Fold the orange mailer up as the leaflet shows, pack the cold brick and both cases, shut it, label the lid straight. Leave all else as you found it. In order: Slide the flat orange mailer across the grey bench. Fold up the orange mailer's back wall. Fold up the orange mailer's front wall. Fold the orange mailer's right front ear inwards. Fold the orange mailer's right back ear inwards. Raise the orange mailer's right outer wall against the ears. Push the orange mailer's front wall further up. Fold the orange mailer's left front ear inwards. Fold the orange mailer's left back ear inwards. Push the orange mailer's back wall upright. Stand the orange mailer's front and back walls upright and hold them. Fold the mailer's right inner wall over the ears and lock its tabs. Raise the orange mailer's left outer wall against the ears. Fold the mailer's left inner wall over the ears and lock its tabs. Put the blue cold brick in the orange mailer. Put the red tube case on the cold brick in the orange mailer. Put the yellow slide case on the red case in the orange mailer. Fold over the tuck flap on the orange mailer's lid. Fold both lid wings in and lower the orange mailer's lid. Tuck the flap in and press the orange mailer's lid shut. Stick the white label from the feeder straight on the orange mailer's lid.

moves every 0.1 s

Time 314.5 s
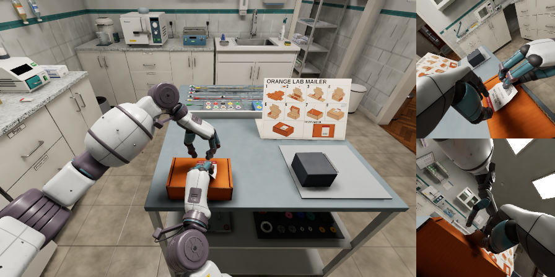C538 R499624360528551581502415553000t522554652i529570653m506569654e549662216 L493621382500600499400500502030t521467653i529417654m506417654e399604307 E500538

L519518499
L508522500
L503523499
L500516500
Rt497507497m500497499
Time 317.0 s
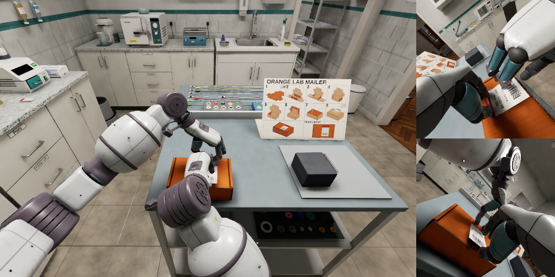C538 R499622356527588538503459591030t521531653i529583654m505582655e552656253 L499628382500600500400500502024t523463652i530419654m506417654e404607307 E500538

Lt499502501
hold
Rt500501500
hold
R500501501 Lt499503501
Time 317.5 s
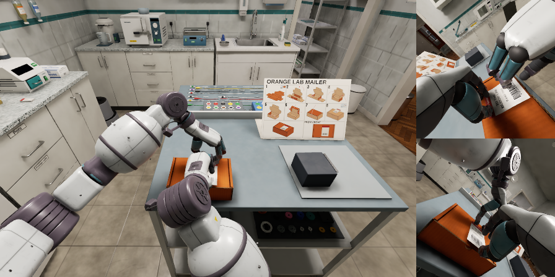C538 R499622356527588538503460591028t521534653i529583654m505582655e552656253 L499628382500600500400500502024t523463652i530419654m506417654e404607307 E500538

R500502502
hold
Lt499504501
hold
hold
R507494500506500500500e523499503 L499502500
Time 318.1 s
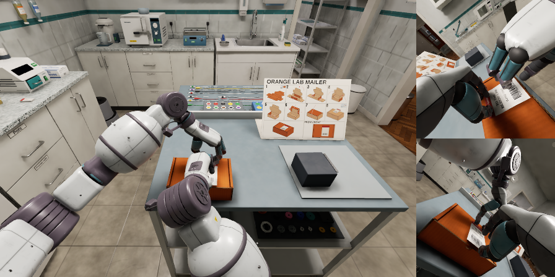C538 R499622356527588538503460591028t521534653i529583654m505582655e552657253 L499628382500600500400500502024t523463652i530419654m506417654e404607308 E500538

R515488497513499500500e549496505 L498494498
R524486495517497501500e568493500 L499489490
R529488492517494502500e572493486 L500489479t499502500i500499500
R536490490517490502500 L500496472
R540493489517486503500e580490451 L499504474m500500501
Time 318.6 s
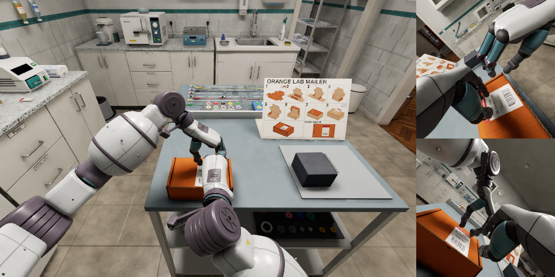C538 R512615354521575563497436577028t521534653i529583654m505582655e584653248 L499625374500600500400500502029t521467653i530417654m506417654e400608304 E500538

R543494490517484504500e574487434 L499513484
R545494490517484504500e574478430 L500518493
R546494490518484503500e576465435
R543495490517485503500e566462442 L500502499
R527499494510490502500e537476462 L500495497m500499500
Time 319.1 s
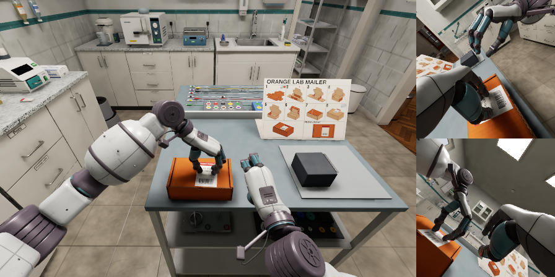C538 R533609349496552586484415550028t521534653i529583654m505582655e623640217 L498628370500600500400500502030t521467653i530417654m506417655e397611301 E500538

L499489495
R501500502501500500500 L498489489
L498495482
L499502482
R501501499 L500507485
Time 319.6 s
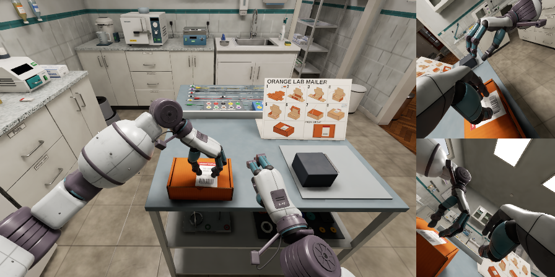C538 R536609349493549587482413547028t521534653i529583654m505582655e626638213 L498625363500600500400500502030t521467653i530417654m506416655e395611299 E500538

L500514492
L500516497
L500508499
L499496500
L497485500500500500500
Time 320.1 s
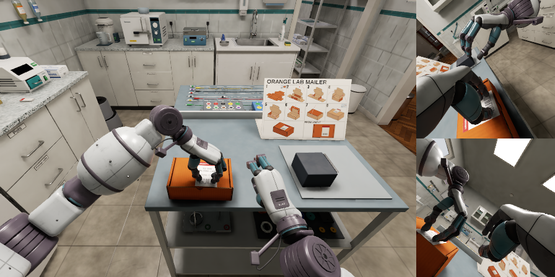C538 R536609349493549587482414547028t521534653i529583654m505582655e626638213 L498628361500600500400500502030t521467653i530417654m506416654e394613297 E500538

L493475500
L481474499502498500500
L467478499503495499500
L455482499504494499500
L448485499504493499500
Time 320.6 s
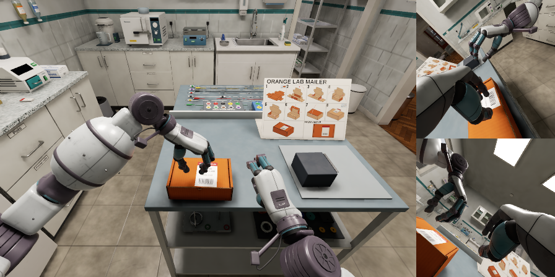C538 R536609349493549587482413547028t521534653i529583654m505582655e626638213 L485616361501600504400501496030t521467653i530417654m506416655e383608293 E500538

L446488500504493499500
L447489500504493499500
L447488500504493500500
L447488499505492500500
L447488499505493500500
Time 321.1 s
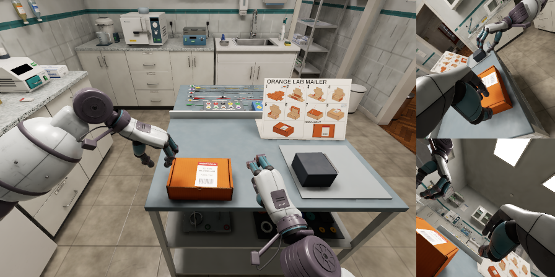C538 R536609349493549587482413547028t521534653i529583654m505582655e626638212 L457610361501599513402503483030t521467653i530417654m506416655e363602277 E500538

L450489499504493499500
L469493500
L489498501
L501501501500500501500
hold
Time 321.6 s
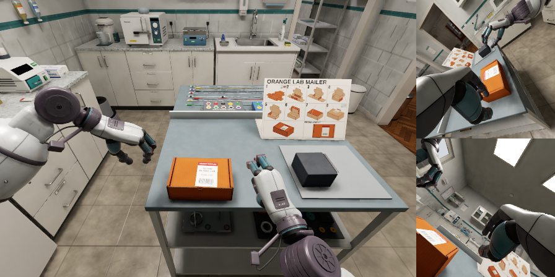C538 R536609349493549587482414547028t521534653i529583654m505582655e626638213 L443606361501599517403505477030t521467653i530417654m506416655e354598268 E500538

hold
hold
hold
R499500500
R500499499
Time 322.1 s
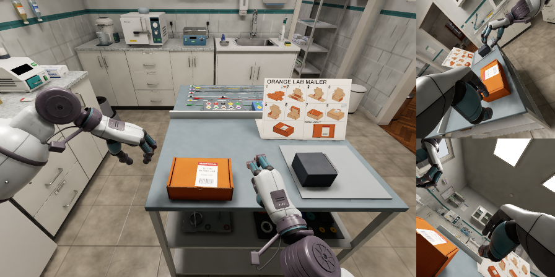C538 R536609349493549587482414547028t521534653i529583654m505582655e626638213 L443606361500599517403504477030t521467653i530417654m506416655e355598268 E500538

R500499499
hold
hold
hold
hold
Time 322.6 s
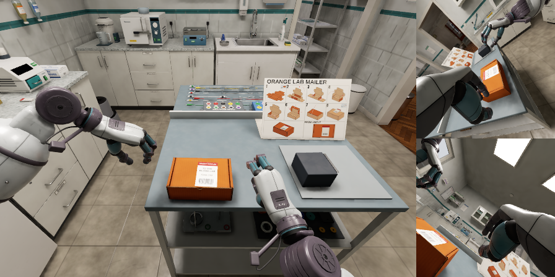C538 R536609348493549587482414547028t521534653i529583654m505582655e626638213 L443606361500599517403504477030t521467653i530417654m506416655e355598268 E500538

hold
hold
hold
hold
hold
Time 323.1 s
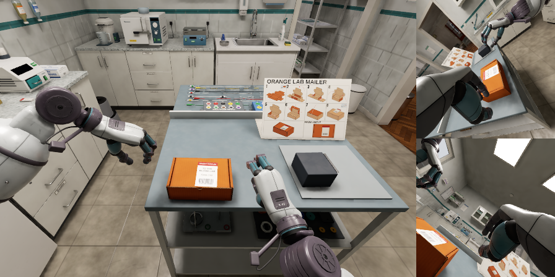C538 R536609349493549587482414547028t521534653i529583654m505582655e626638213 L443606361500599517403504477030t521467653i530417654m506416655e355598268 E500538

done
